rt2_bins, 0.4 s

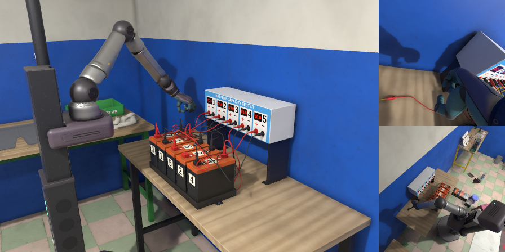R 644 157 1017, 9 6 -99, 86 -51 5, 11, tips 17 28 107, 18 65 108, 6 44 74, -10 40 66, -21 39 59. Base. Camera -217 -1295 1502, 49 81 -32, 85 -52 -2

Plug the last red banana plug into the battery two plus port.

0 146 170 69 128 134 193 226 128 128 128 128 128 128 128 128 128 128 128 128 128 128 128 128 128 128
